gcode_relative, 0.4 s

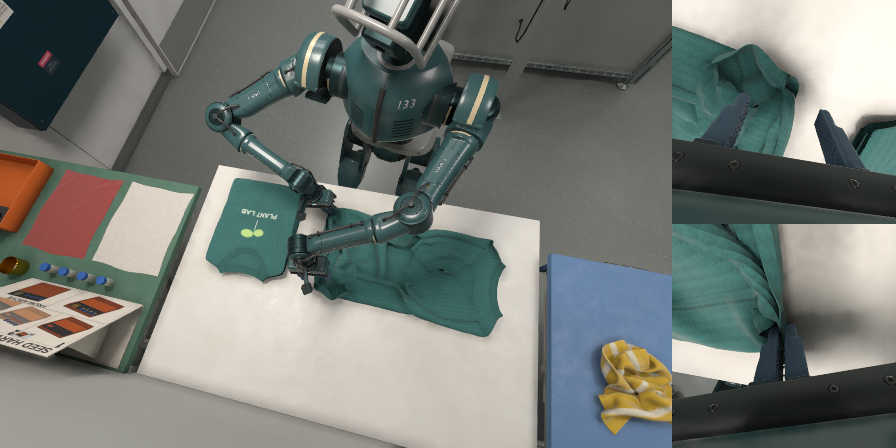R 304 -96 826, -6 37 -93, 17 -91 -38, 4. L 545 -37 881, 12 14 -98, 28 -95 -11, 70. Base. Camera 683 160 1886, -30 -19 -93, -40 92 -6

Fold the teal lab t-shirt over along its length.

T1 G91 G1 X0.0 Y0.0 Z0.0 A0.0 B0.0 C0.0 S3.8
T2 G91 G1 X-7.2 Y23.9 Z33.2 A-4.6 B-0.1 C7.0 S110.0
